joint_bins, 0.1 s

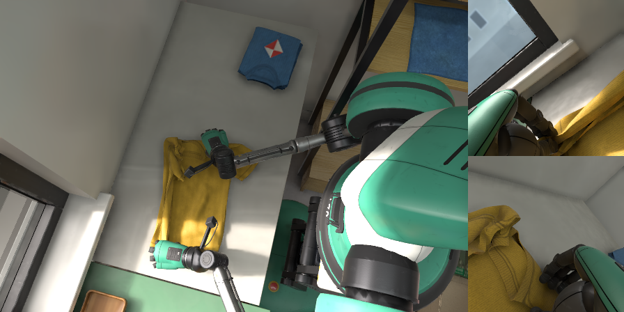R joints 4 13 -30 93 -30 -88 86, 426 -212 19, 5 -10 -99, 55 -83 11, 32, tips 15 23 124, 21 71 125, 4 70 125, -12 71 121, -28 73 109. L joints 22 37 -65 94 -26 -54 88, 484 135 28, 37 3 -93, -93 -7 -37, 0, tips 15 -38 125, 22 -52 126, 6 -51 126, -13 -47 122, -27 -49 110. Torso joints 447. Base. Camera 247 195 1199, 8 -32 -94, -97 -24 0

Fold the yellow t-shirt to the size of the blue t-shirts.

129 128 130 128 131 127 125 84 128 128 128 128 128 128 128 128 128 128 128 128 128 128 128 128 128 128 128 128 128 128 0 128 128 128 128 128 128 128 128 128 128 128 128 128 128 128 128 128 128 128
